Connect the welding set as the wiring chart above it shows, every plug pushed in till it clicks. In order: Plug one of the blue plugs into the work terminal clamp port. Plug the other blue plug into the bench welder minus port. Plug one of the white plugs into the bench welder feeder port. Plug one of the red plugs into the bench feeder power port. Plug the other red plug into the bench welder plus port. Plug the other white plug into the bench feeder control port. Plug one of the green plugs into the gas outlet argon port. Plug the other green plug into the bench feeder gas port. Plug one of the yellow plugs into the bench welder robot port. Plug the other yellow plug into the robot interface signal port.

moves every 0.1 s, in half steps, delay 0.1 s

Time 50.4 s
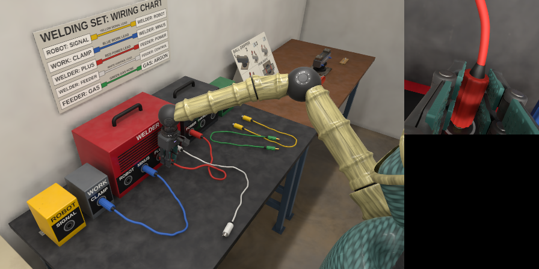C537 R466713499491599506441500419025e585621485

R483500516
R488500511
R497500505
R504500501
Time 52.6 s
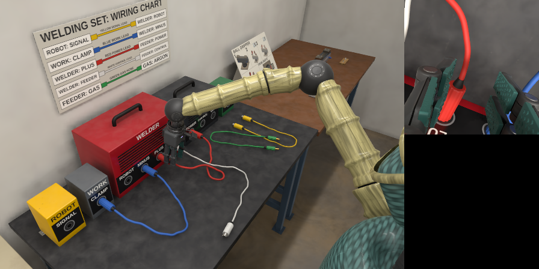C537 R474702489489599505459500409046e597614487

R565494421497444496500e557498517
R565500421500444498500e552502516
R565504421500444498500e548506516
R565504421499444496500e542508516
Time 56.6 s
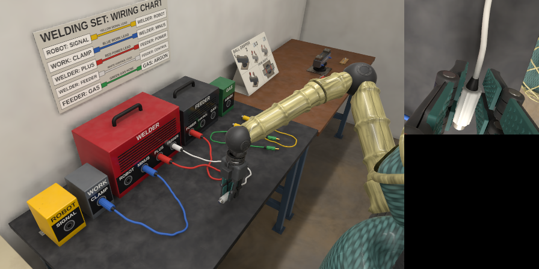C537 R527708450492599493568500427021e638622499

R498498598502538500500e536512505
R498500597502538500500e529512504
R498502597502538500500e523510503
R498502598502536500500e519510502
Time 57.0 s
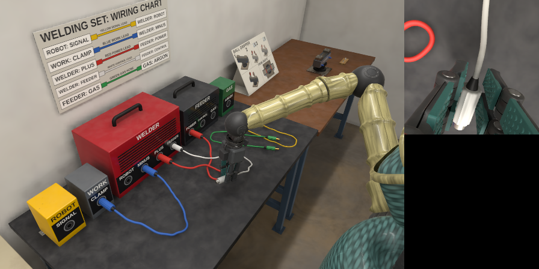C537 R527708471491599495545499411021e646625500

R498500598502536500500e515508503
R500500596502538500500e511508502
R500502598504538497500e507506503
R498500597504538497500
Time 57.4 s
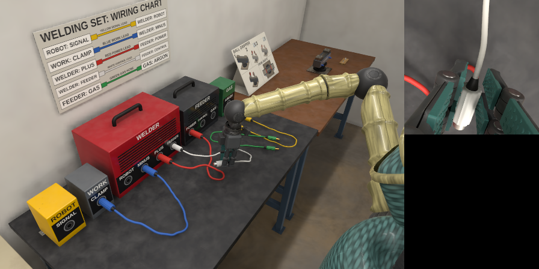C537 R527708493490600497518499402021e650628501

R498500597502538500500
R498500597502536500500
R498500597502536500500e493506504
R496502597502536500500e487508505
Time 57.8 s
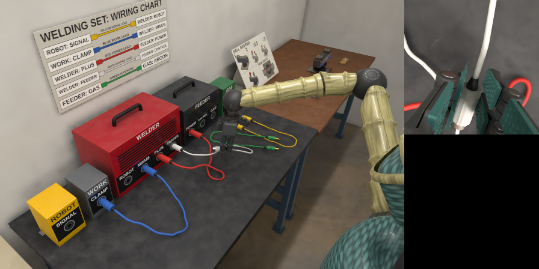C537 R527708515491600500490499400021e650628501

R496502597502538500500e482506504
R494502595502538500500e474502503
R490504596502536500500e466504503
R481508596504536499500e454506504
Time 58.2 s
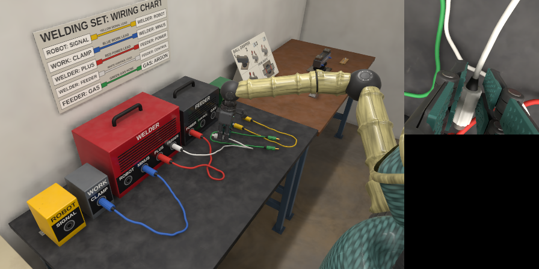C537 R526708536492600502463499407021e646630503

R474512591504536499500
R470514572502528500500
R468514552502518500500
R470512533502510500500
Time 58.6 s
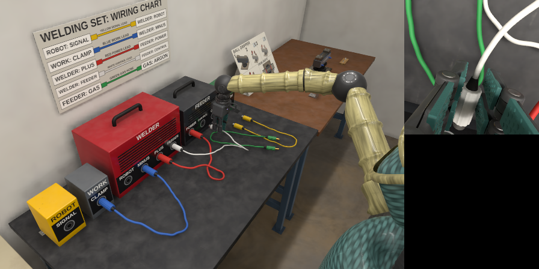C537 R521711554493600504442499418021e634632503

R477510519
R487504507502500502500
hold
hold
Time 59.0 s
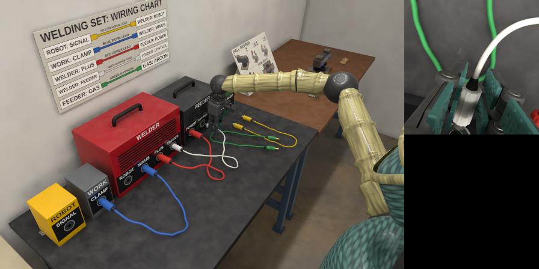C537 R517712558493600505440500420021e627633503

hold
hold
R489498504
R480500510e476510503
R478500513e474512503
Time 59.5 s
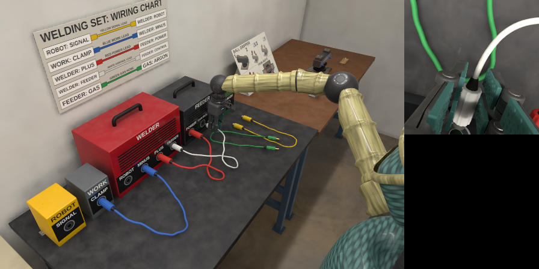C537 R516712558493600505440500420021e626633504

R482500512
R489498506
hold
hold
